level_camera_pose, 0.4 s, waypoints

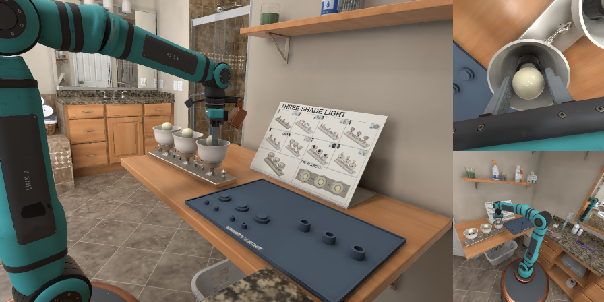R -36 221 919, 0 100 0, -21 0 98, 52. Base. Camera 1156, 1 26 97, 100 -5 0
R491555480500600500479500598052 B500500500

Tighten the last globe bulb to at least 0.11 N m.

R491555480500600500407500537052
